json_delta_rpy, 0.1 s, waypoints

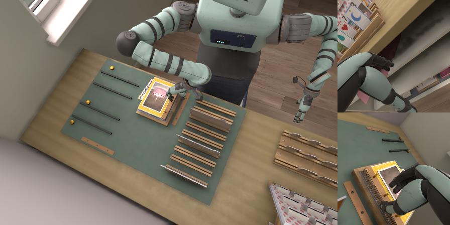R 424 -179 893, 5 0 -100, 21 -98 1, 30, tips 13 19 105, 17 64 106, 3 60 105. L 287 384 720, -1 0 -100, -100 0 1, 81, tips 13 10 103, 18 -89 104, 3 -90 105. Base. Camera 839 -5 1832, -34 -19 -92, -26 96 -10

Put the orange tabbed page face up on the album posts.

{"right": {"position": {"x": 8.9, "y": 22.2, "z": 19.8}, "rotation": {"roll": 0.0, "pitch": 0.1, "yaw": 9.5}, "grip": 0.29, "thumb": {"thumb_x": 0.0, "thumb_y": 1.2, "thumb_z": 0.0}, "index": {"index_x": 0.0, "index_y": -6.0, "index_z": 0.0}, "middle": {"middle_x": 0.0, "middle_y": -3.0, "middle_z": 0.0}}, "left": {"position": {"x": 0.0, "y": -0.9, "z": 0.5}, "rotation": {"roll": 0.2, "pitch": -0.3, "yaw": 0.0}}, "base": {"forward": -0.3, "left": 0.0, "turn_left": 0.0}}
